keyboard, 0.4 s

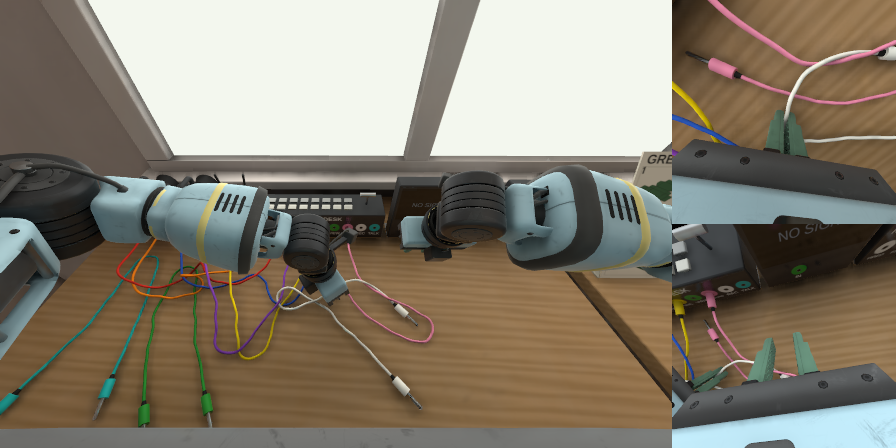R 169 377 300, 0 91 42, 100 0 0, 26. L -8 483 254, 18 98 11, 51 1 -86, 4. Base. Head 0 46. Camera 503, 0 72 70, 100 0 0

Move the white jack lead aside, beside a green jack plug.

L> a22 r67 s13 i1 e5 l1 x4
